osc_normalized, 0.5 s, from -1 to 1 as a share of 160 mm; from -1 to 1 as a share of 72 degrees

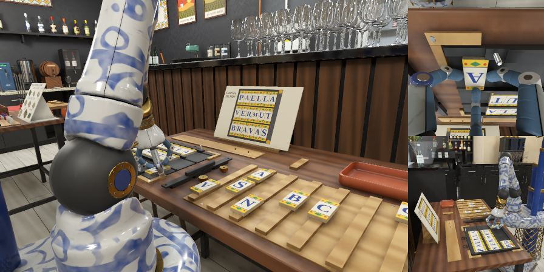R 360 288 -2, 25 0 -97, 48 87 12, 38, tips 0 -33 134, 25 14 133, -18 10 133. Base. Camera -63 -344 291, 68 69 -25, 70 -71 -4

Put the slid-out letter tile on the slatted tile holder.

[0.000, 0.000, 0.000, 0.000, 0.000, 0.000, 0.55, 0.000, 0.000, 0.000, 0.000, 0.000, 0.000, 0.046, -0.027, -0.005, 0.000, 0.000, 0.000]
